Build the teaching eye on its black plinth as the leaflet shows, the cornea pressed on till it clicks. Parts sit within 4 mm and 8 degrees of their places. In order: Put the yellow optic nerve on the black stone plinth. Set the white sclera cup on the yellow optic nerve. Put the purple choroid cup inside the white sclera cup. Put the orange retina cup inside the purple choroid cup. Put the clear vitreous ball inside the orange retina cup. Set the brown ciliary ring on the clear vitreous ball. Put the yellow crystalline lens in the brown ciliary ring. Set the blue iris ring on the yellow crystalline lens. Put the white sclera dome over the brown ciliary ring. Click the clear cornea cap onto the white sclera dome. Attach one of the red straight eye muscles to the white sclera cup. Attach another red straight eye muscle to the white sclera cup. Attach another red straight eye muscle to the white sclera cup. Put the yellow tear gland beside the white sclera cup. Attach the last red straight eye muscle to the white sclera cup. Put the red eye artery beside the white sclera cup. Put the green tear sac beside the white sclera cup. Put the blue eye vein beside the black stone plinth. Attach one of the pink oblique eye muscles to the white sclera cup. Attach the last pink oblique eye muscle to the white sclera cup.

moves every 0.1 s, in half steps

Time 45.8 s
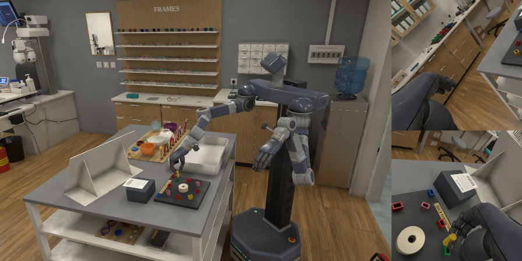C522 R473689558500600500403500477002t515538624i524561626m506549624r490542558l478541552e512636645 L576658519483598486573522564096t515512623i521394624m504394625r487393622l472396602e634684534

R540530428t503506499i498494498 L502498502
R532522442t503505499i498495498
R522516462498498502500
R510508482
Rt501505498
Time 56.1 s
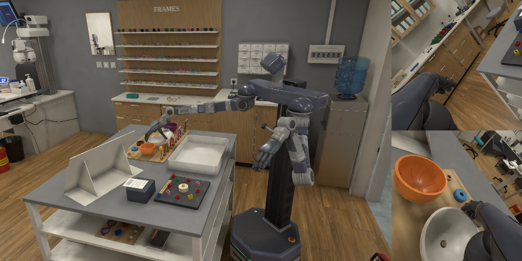C522 R425699690500600500403500475096t515472614i521620615m504620617r488620613l472617593e526646714 L575658519483598486573522564096t515512623i521394624m504394625r487393622l472396602e634684534

Rt500497499i500495504m500494504r500494504l500495504
Rt500496497i500498501m500494503r500494504l500495504
Rt500496497m500494503r500494503l500495503
Ri500500499m500497501r500494503l500495503
Rt500505503i500494503l500496503
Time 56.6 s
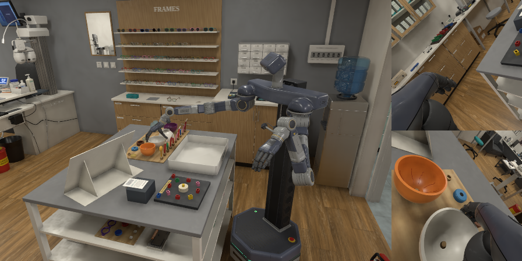C522 R424699690500600500403500475096t515469611i521616618m504612622r488611620l472608599e526646714 L575658519483598486573522564096t515512623i521394624m504394625r487393622l472396602e634684534

Rt500511507i500490504m500497500
Rt500516508i500488505m500495501
hold
Rt500515505i500486506m500491503r500496501l500497502
Rt499513504i500484506m501490503
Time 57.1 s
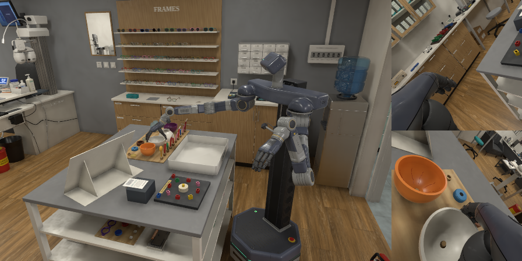C522 R425699690500600500403500475096t516478618i521615619m503612622r488608621l472605602e526646714 L576658519483598486573522564096t515512623i521394624m504394625r487393622l472396602e634684534

Rt498511503i499482506r500497501
Rm501489502
hold
Ri500484506
R504496498
R504476498t497510503i500482506
